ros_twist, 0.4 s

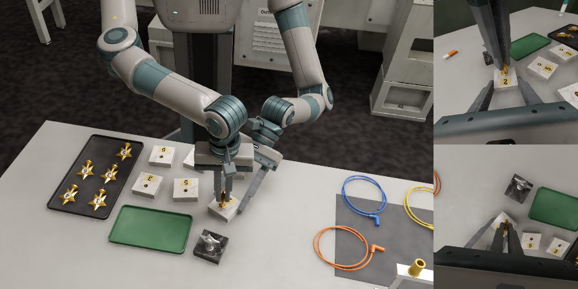R 711 114 918, 0 0 -100, 1 -100 0, 10. L 684 132 869, 65 -44 -62, -56 -83 0, 65. Camera 1300 128 1696, -70 -4 -71, -5 100 0

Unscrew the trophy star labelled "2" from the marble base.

right_twist: {linear: {x: -0.001, y: 0.000, z: 0.003}, angular: {x: 0.00, y: 0.02, z: 2.15}}
right_gripper: {position: 0.000}
left_twist: {linear: {x: 0.000, y: 0.000, z: 0.000}, angular: {x: 0.00, y: 0.00, z: 0.00}}
left_gripper: {position: 0.055}
